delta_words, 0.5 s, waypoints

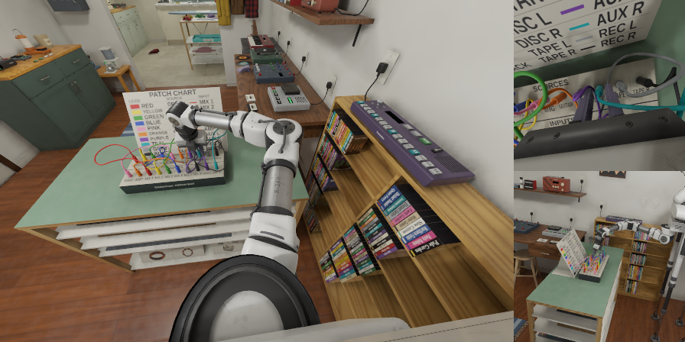R -259 512 566, -3 97 25, 99 0 13, 23. Base. Camera 1357, 0 75 66, 100 0 0

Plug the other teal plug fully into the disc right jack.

R right 1 up 23 near 6 close 2 B500500500
